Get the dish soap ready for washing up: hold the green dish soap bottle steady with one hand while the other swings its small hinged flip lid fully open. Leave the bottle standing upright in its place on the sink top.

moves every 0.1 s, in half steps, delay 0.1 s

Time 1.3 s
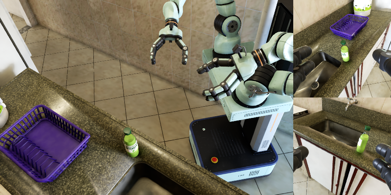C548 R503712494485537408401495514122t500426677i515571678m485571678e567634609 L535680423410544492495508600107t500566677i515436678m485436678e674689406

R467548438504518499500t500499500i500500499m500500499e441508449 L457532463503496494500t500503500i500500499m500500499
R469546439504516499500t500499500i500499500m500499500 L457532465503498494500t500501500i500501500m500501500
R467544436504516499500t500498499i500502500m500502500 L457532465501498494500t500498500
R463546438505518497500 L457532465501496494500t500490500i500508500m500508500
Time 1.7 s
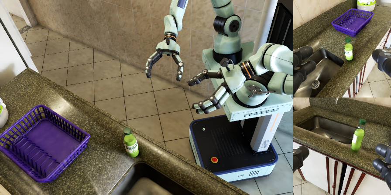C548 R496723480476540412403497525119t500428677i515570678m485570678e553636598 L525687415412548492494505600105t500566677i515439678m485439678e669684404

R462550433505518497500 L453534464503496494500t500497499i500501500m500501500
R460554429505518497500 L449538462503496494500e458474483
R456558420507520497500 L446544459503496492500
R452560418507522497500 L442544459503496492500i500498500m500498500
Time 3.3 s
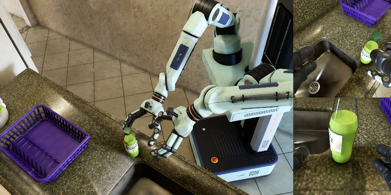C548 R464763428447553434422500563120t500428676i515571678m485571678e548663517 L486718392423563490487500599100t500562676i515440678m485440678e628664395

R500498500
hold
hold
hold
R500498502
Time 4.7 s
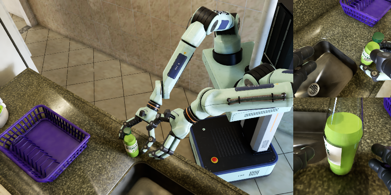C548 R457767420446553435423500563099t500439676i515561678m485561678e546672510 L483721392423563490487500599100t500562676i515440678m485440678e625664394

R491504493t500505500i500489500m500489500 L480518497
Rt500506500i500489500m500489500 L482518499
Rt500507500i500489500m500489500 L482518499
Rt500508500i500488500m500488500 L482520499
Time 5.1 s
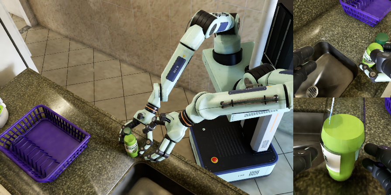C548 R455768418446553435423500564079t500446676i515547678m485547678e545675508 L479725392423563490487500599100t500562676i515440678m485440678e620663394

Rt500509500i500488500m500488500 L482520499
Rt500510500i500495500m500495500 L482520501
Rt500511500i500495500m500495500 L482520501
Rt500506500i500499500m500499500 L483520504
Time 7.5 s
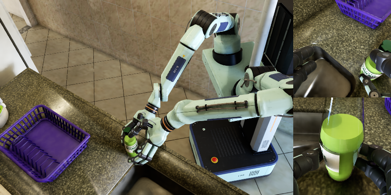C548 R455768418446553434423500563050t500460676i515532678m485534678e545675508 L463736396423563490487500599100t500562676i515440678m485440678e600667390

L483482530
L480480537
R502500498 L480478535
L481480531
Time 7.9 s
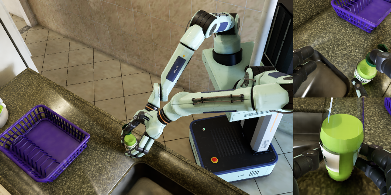C548 R455768418446553435423500564050t500460676i515532678m485534678e545675508 L459731402423563490487500599100t500562676i515440678m485440678e598665392

L483488530
L488498523
L494506515
L497508508
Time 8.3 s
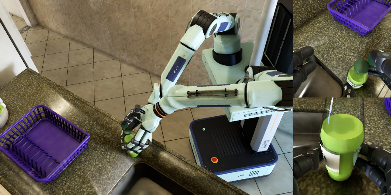C548 R455768418446553435423500564050t500461676i515532678m485534678e545675508 L456729407423563490487500599100t500562676i515440678m485440678e594663393

R500498500 L499506504
L500504502
hold
Lt500500501
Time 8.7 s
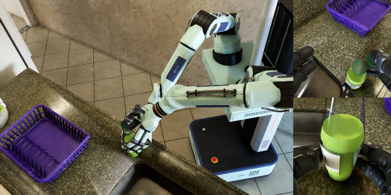C548 R455768418446553435423500564050t500461676i515532678m485534678e545675508 L456730408423563491487499599100t500562676i515440678m485440678e593664393

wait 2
Rt500507499i500495499m500494499 L505492495t500501500
Rt500499500i500499500m500499500 L510482489
Ri500501500m500501500 L518468487
Ri500501500 L526460488e535472520
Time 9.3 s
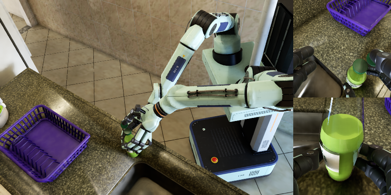C548 R455768418446553435423500563051t500460676i515532678m485534678e545675508 L457729407423563490487499599100t500562677i515440678m485440678e594663394

Rt500500499i500501500m500501500 L538460488
Rt500499500i500501500m500501500 L546462489
R502500502t500495500i500505500m500505500 L552466490
R505500507t500491500i500512500m500510500e515498492 L554468492
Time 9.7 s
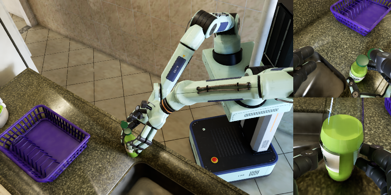C548 R455768418446553434423500563054t500458676i515534678m485536678e545675508 L464720404423563490487500599100t500562677i515440678m485440678e604658398

R515498519t500489500i500514500m500512500e530490488 L555472494
R524494528t500489500i500514500m500512500e540482490 L557476495
R536484542t500490501i500513500m500512500e551468498 L559478497
R546476556t500492500i500510500m500510500 L559478497
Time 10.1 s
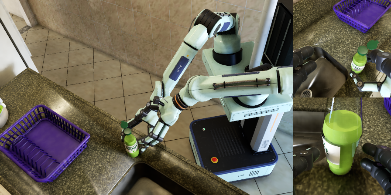C548 R458768421446553434423500563079t500447676i515548678m485548678e550673507 L476714403423563490487500599100t500562677i515440678m485440678e617657399

R549464562 L557480499e558524491
R551458562t500499500i500503500 L551484500e552524492
R549454560t500501500 L538490500e539520496
R548452558 L528494500e527514498
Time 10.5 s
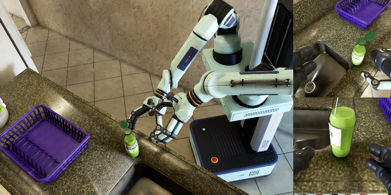C548 R468761434446553434423500564095t500439676i515557678m485557678e561662511 L488710403423563490487500599100t500562677i515440678m485440678e630661398

R539456548 Le512508498
R529464535 L504498501
R515482519
R505494507
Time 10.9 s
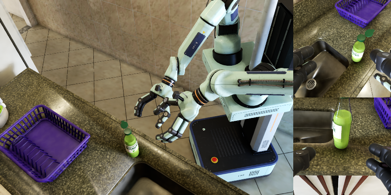C548 R477752444446553434423500564095t500440676i515558678m485557678e569651519 L492709403423563490487500599100t500562677i515440678m485440678e633663398

hold
hold
hold
hold
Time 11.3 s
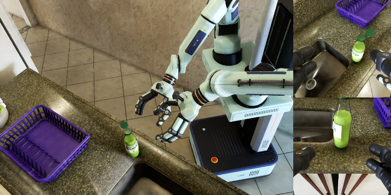C548 R478751445446553435423500564095t500440676i515558678m485557678e569650520 L492709403423563490487500599100t500562677i515440678m485440678e633663398

hold
hold
hold
hold
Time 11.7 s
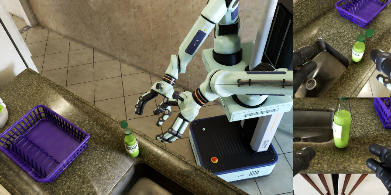C548 R478751445446553435423500564095t500440676i515558678m485557678e569650520 L492709403423563490487500599100t500562677i515440678m485440678e633663398

done
